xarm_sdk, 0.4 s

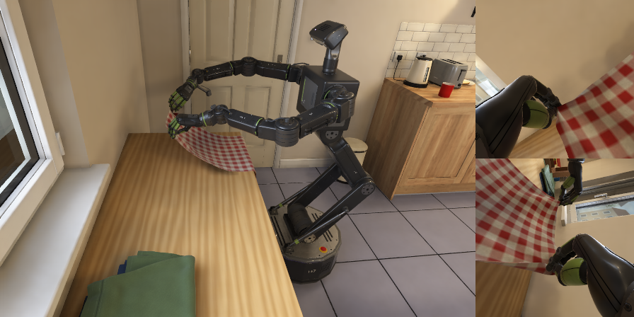R 739 -165 993, 66 14 -73, 4 98 22, 0, tips 14 56 118, 22 46 122, 3 59 127, -13 50 122, -28 52 109. L 736 134 993, 56 -5 -83, -82 7 -56, 0, tips 12 -52 119, 21 -54 125, 4 -58 126, -12 -50 122, -28 -52 109. Base. Camera 690 1320 1574, -17 -85 -51, -99 16 5
right.set_servo_cartesian([739.1, -164.6, 992.6, 163.5, 40.0, 167.0])
right.set_gripper_position(0)
right.move_thumb(13.8, 56.0, 117.6)
right.move_index(22.4, 46.4, 122.1)
right.move_middle(3.1, 58.7, 126.6)
right.move_ring(-12.8, 49.5, 122.0)
right.move_little(-28.0, 51.6, 109.1)
left.set_servo_cartesian([735.8, 133.6, 993.1, -145.6, -0.1, -94.8])
left.set_gripper_position(0)
left.move_thumb(11.8, -52.2, 118.8)
left.move_index(21.2, -53.6, 125.0)
left.move_middle(3.8, -58.3, 126.0)
left.move_ring(-12.4, -50.3, 122.0)
left.move_little(-27.6, -51.7, 109.4)
base.move(0.0, 0.0, 0.0)

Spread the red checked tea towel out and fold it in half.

right.set_servo_cartesian([754.3, -163.7, 991.9, 161.5, 41.8, 164.3])
right.move_thumb(19.7, 76.2, 104.0)
right.move_index(19.2, 35.1, 115.9)
right.move_middle(4.8, 42.6, 118.5)
right.move_ring(-12.8, 50.1, 122.0)
right.move_little(-28.0, 51.6, 109.2)
left.set_servo_cartesian([756.0, 133.9, 992.6, -143.1, -0.4, -94.8])
left.move_thumb(20.3, -75.8, 104.1)
left.move_index(19.0, -33.6, 114.5)
left.move_middle(4.1, -45.9, 119.8)
left.move_ring(-12.5, -51.1, 122.1)
left.move_little(-27.5, -52.1, 109.4)
base.move(-0.1, 0.0, 0.0)
